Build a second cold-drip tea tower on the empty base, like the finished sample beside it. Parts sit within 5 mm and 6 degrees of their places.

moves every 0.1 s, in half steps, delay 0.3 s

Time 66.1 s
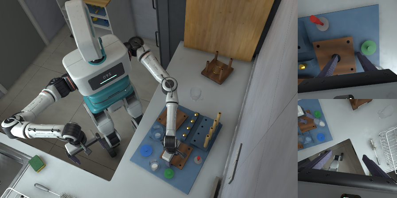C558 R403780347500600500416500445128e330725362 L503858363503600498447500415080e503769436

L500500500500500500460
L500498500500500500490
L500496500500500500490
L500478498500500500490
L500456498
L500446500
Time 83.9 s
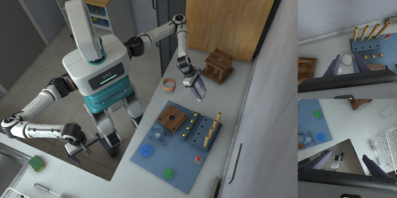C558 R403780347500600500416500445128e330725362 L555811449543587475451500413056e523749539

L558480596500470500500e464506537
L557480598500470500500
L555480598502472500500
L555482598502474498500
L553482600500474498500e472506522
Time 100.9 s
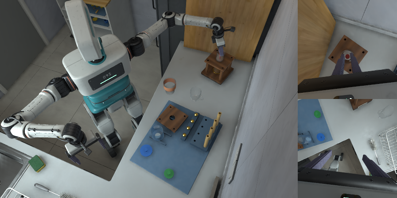C558 R403780347500600500416500445128e330725362 L594810527524597501504500400020e509753555

L500488500
L500478500
L500472500
L500470500
L500480500
L500492500
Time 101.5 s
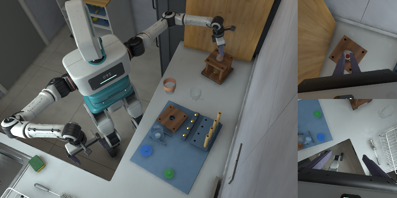C558 R403780347500600500416500445128e330725362 L594808527524597501504500400020e509753555

hold
hold
hold
L492496485500502500500
L481490467500504500522
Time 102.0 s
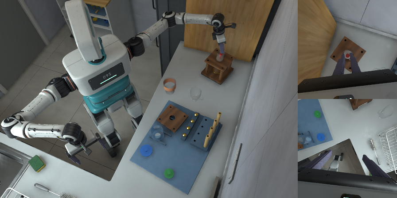C558 R403780347500600500416500445128e330725362 L594804527524597501504500400020e510753554

L469488442500508500500e498504502
L458492422500510500500e500504500
L452498409500514498500e503506496
L448506405500516500500
L449514403498516500500
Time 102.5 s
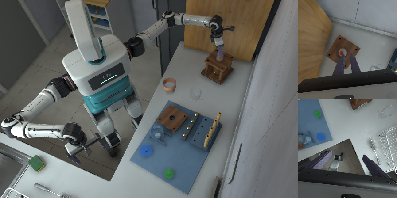C558 R403780347500600500416500445128e330725362 L589802518524597500500500400020e509753555

L446520404500518500500
L446522404500520500500
L448524405498520500500
L448524405498522500500
L448522405498524500500
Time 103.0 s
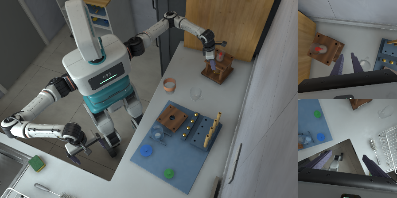C558 R403780347500600500416500445128e330724362 L575805491526597497484501401040e512752553

L448524405498524500500
L446524404498524500500
L446524406498524500500
L448524407498524500500
L448524405498524500500
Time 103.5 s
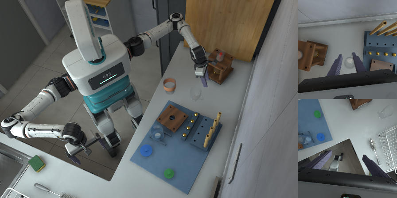C558 R403780347500600500416500445128e330724362 L561812465525596491464501407042e519750544

L446522404498526500500
Re500502500 L446522404498526498500e533494422
L446522404498526498500
L448520405498526500500
L446522404498526500500
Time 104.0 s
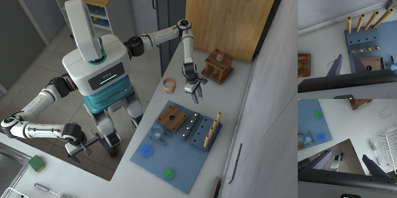C558 R403780347500600500416500445128e330724362 L546818439523596484443501418042e530749527

L446520404496526499500
L446520404496524499500
L448522405498524500500
L448522405498524498500e494506408
L446520404496524499500e488506411
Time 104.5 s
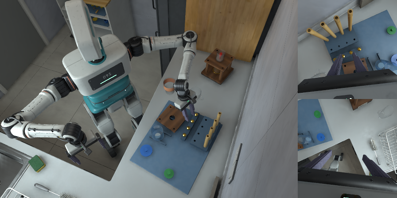C558 R403780347500600500416500445128e330725362 L531824413520596478425500434042e536749502

L446520404496524499500e482508412
L448522405496522499500
L448522405496520499500
L448524405498520500500
L450524405496520499500
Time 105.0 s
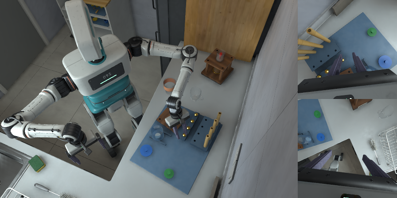C558 R403780347500600500416500445128e330725362 L516830386515595473412500453042e533751476

L450528405496518499500
L454530406496516499500
L458538410498514498500
L465542417498512498500
L476544437498510500500
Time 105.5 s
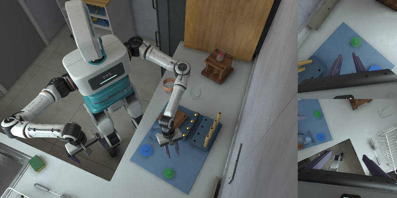C558 R403780347500600500416500445128e330725362 L502837360510594469405500469042e522757452

L490538462
L499524482496502499500
L501510494
L504502499
L504500501500500500500
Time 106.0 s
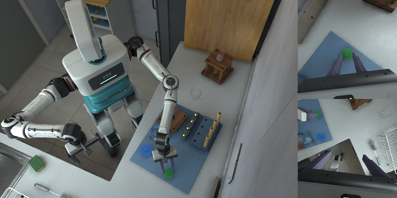C558 R403780347500600500416500445128e330725362 L495848343508594467402500478042e505765436

L502500500
hold
hold
L503510496
L505522495
L503528494
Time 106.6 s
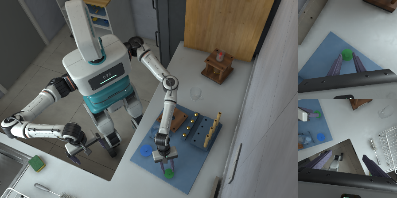C558 R403780347500600500416500445128e330725362 L495849342508594467402500478042e505766436

L501524492
L501514494500500500500
hold
hold
L500500500500500500474
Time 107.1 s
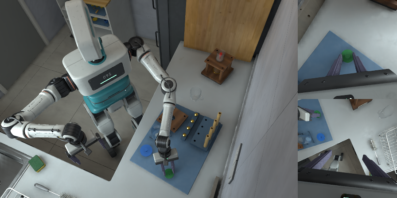C558 R403780347500600500416500445128e330725362 L496854341508594467402500478042e502769435

hold
hold
hold
L500496500
L500478500
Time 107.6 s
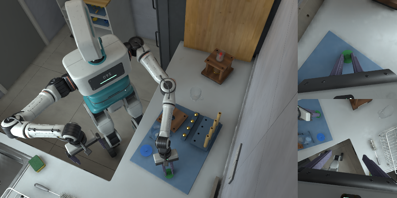C558 R403780347500600500416500445128e330725362 L496854341507594467402500478020e501769434

L500460500500500500496
L500452500
L500456500
L500472500
hold
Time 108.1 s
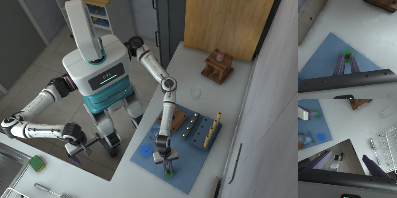C558 R403780347500600500416500445128e330725362 L496849341507594467402500479019e503767435

hold
hold
L508496515500498500500
L519488535500496500500
L533480558500492500500
L540474577502488500500
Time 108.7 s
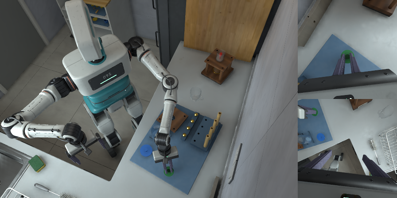C558 R403780347500600500416500445128e330725362 L496844341507594467402500478019e504763435

L547472588502484500500
L550470595502482502500
L549470597502480502500
L549468597502478500500
L552470595502478500500
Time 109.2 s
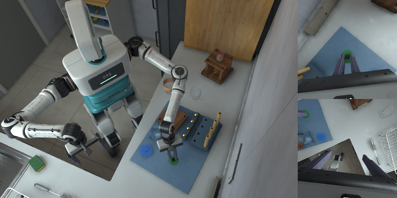C558 R403780347500600500416500445128e330725362 L505838357511594467405501469019e520758449

L552470595502478500500
L551470597502476500500
L552468595502474500500
L552468595502472500500
L551468597502472500500
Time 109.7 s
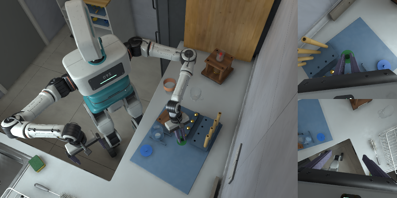C558 R403780347500600500416500445128e330725362 L519830384516594470413500451019e533752474

L551470597502472500500
L551470597502472500500
L552470595500472500500
L550470595502472500500
L549470597502472500500
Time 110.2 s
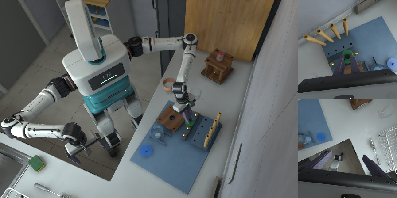C558 R403780347500600500416500445128e330725362 L533821410523594475428500431019e536749499

L552470595502472500500
L551470597502472500500
L549470597500472498500
L549472597500472498500
L552470595502472500500
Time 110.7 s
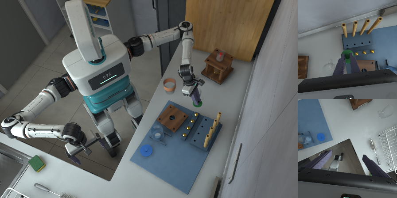C558 R403780347500600500416500445128e330725362 L547812437529594482449499414019e531749524

L552470595502474500500
Re500498500 L549472597502474500500e464516549
L549474597500474500500
L550474595500476498500
L552474595502476498500
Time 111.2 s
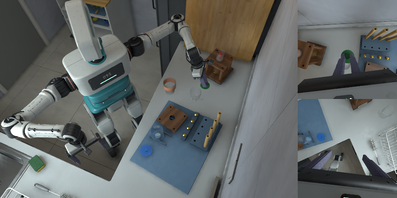C558 R403780347500600500416500445128e330725362 L560804464532594490472500404019e521750542

L552474595502476500500
L551476597502478500500e481510517
L551476597502480498500
L552478595500482498500
L552482595500484498500
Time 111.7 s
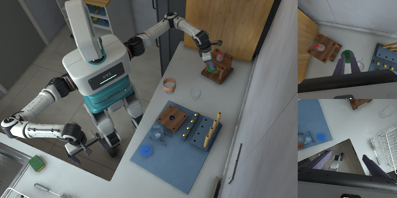C558 R403780347500600500416500445128e330724362 L574797490533594498495500400019e512753552

L554488596502484498500e495504503
L551496587502486498500
L538512565500490498500
L526522543500492498500
L513518520
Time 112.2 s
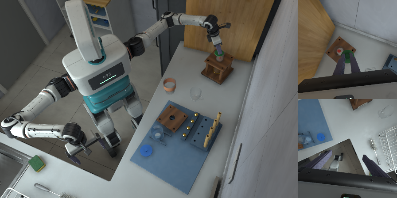C558 R403780347500600500416500445128e330724362 L588792517533594504512500401019e509754555

L503508505
hold
L500500498
hold
hold
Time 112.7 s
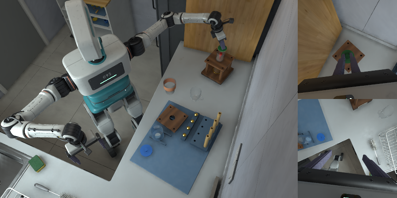C558 R403780347500600500416500445128e330724362 L594795527533594506518500402019e508754556

L500500500
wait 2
L498512500
L498524500
L498526500
L498526500
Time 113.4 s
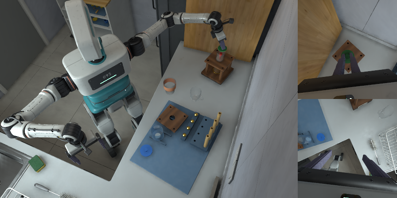C558 R403780347500600500416500445128e330724362 L595796527533594506518500402019e508754556

L498528500
L500528500e498508502
L500518500
hold
hold
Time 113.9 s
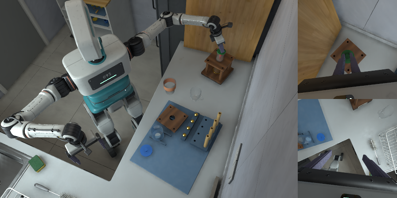C558 R403780347500600500416500445128e330724362 L594803527533594506518500402019e506755557

hold
L500502500500500502517
hold
hold
hold
hold
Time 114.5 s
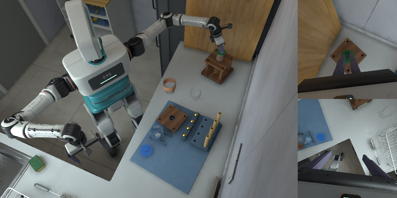C558 R403780347500600500416500445128e330725362 L594804527533594506518500402019e506756557

hold
L498490500
L492476499
L485464490500502500506
L482458473500506498500
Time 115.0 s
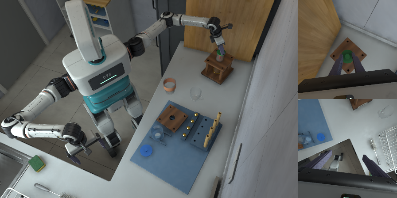C558 R403780347500600500416500445128e330725362 L594805527533594506518500402036e506756557

L478464448500512498500
L476478421500518500500
L477490403500522500500e524502479
L478496397500526498500
L478498397500528498500
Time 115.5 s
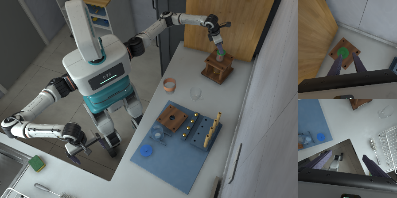C558 R403780347500600500416500445128e330725362 L589795519534594504511500401042e506755557

L476502397500532498500
L476504395498534498500
L478506395498534498500
L480508398498536498500
L480510400498536498500
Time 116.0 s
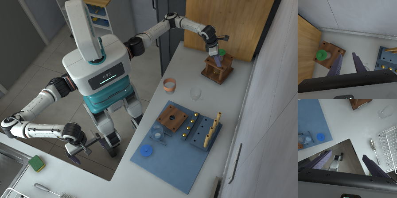C558 R403780347500600500416500445128e330724362 L583795490536593495485501401042e513753551

L480510400498536498500
L478510397498536498500
L478514397496534497500
L480516398496534497500
L482520398498532500500
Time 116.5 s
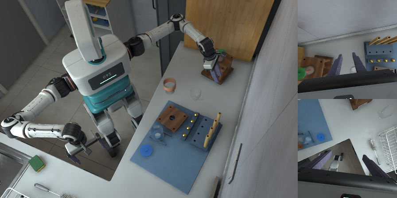C558 R403780347500600500416500445128e330724362 L577797462534592483453501412042e521750542

L484522398498530500500
L485528402496528497500
L488534409496524497500e520494440
L494538426498518498500e517496446
L500534449498514500500e510500463
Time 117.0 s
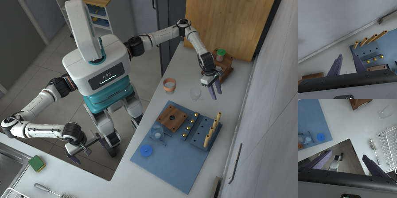C558 R403780347500600500416500445128e330724362 L572802434528592471428500430042e530748526

L504528472498508500500
L504512488
L500504498
hold
hold
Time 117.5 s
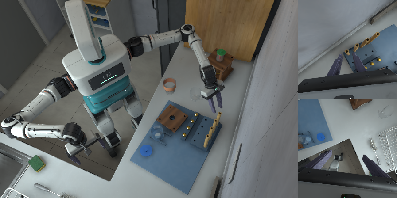C558 R403780347500600500416500445128e330725362 L571811419525591467420500440042e534747514

hold
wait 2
L505516495
L512534488500502500500
L517554480
L520564477
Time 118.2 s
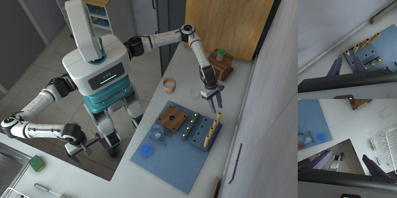C558 R403780347500600500416500445128e330724362 L571812419525591466420500440042e534747514

L517556480
L510538485
L505520493
hold
hold
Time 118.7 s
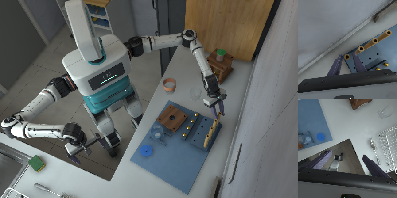C558 R403780347500600500416500445128e330724362 L576826414525591466419500441042e535751507

L500498500500500500460
L500498500500500500460
L500500500500500500460
L500500500500500500468
hold
hold
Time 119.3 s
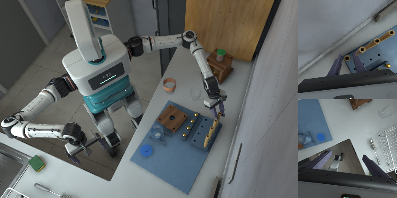C558 R403780347500600500416500445128e330724362 L576827413525591466419500441032e535752506

L500498500
L500486500
L500470500
L498452500
L500442500
L500448500
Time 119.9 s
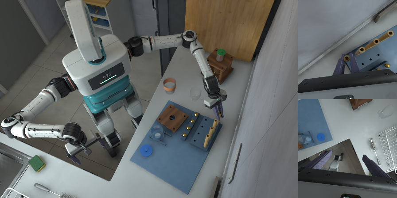C558 R403780347500600500416500445128e330724362 L576825413525591466419500441019e535751506

L500464500
L500482500
L500494500
hold
hold
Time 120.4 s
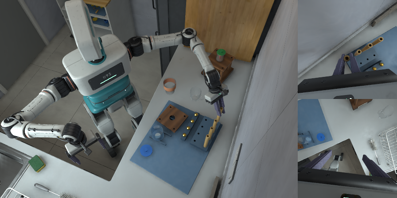C558 R403780347500600500416500445128e330724362 L576813413525591466419500441019e535748507

L506496515500498500500
L511490532500496500500
L519480558498490500500
L528472577500486500500
L532470590500482500500
L533470596500478500500
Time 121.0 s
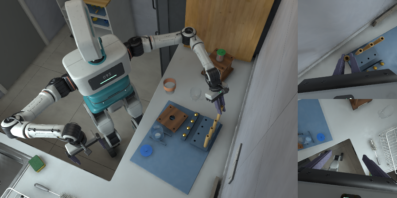C558 R403780347500600500416500445128e330724362 L577812417525591467420500440019e535748510

L533468596500476500500
L535468597502474500500
L535470599502472500500
L535470599500470500500
L535472599500468500500
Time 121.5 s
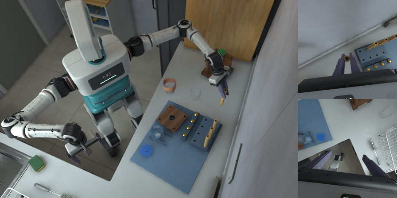C558 R403780347500600500416500445128e330724362 L586804441531590471432500426019e530748527

L535472599502466500500
L535472599502466500500
L535472601500466500500
L535474601500466500500e487510518
Re502506498 L537476601502466500500e490512513
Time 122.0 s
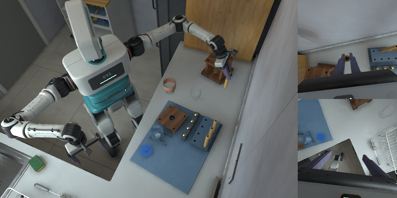C558 R403780347500600500416500445128e330724362 L595795468538591481456500410019e524749538

L537478601502466500500
L535478601500468498500
L535482601500470498500
L537486601502472500500
L537494597502474500500
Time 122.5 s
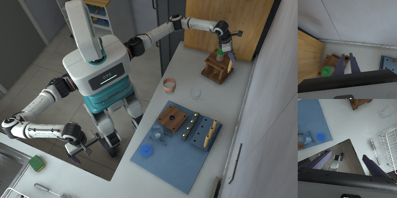C558 R403780347500600500416500445128e330725362 L605788496541591494487500401019e520751543

L534502590502478498500
L526512569502484498500
L517518543500490498500
L509514522500494498500
L503508507
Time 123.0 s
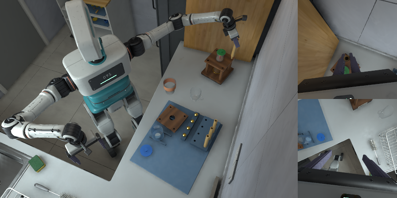C558 R403780347500600500416500445128e330725362 L615786523541591505512500401019e520750543

hold
hold
hold
hold
hold
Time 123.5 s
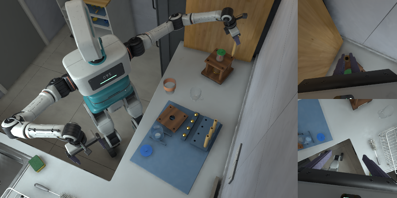C558 R403780347500600500416500445128e330725362 L617789529542591507518500402019e520750544

L500510500500500502500
L498520500
L498524500
L500522500
L500522500
L500526500
L500526500
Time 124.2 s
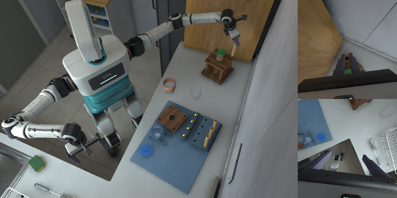C558 R403780347500600500416500445128e330725362 L617793529541591507518500402019e519750544

Re498500500 L498526500e498508502
hold
L504528503
hold
hold
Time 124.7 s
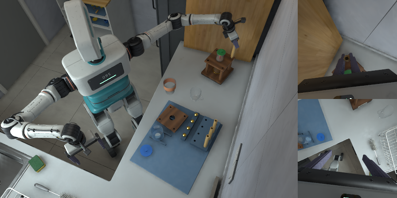C558 R402780346500600500416500445128e330725362 L616796529542590508518500402019e518751545

hold
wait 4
L501516504
L501508504
L502500502
L500494500
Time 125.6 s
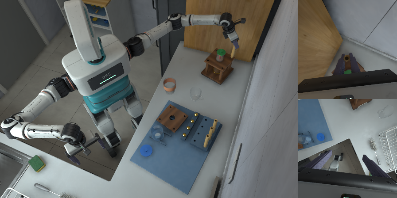C558 R402780347500600500416500445128e330725362 L617796529542590508518501402019e519751545

L500490500
hold
L500496500
hold
hold
